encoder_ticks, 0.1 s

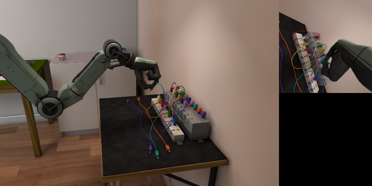R joints 0 26 110 3 -81 -35, 742 1 183, 38 -31 -87, 86 48 20, 0, tips 22 42 129, 24 68 132, 8 54 76, -14 51 68. Torso joints 538. Base. Camera 443 -872 529, 24 90 -38, 97 -25 0
2051,2342,3298,2077,1125,1646,0,22,42,129,24,68,132,8,54,76,-14,51,68,538,0,0,2048

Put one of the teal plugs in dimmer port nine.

2084,2310,3290,2074,1221,1539,0,25,64,117,29,46,117,8,54,76,-14,51,68,538,0,0,2048
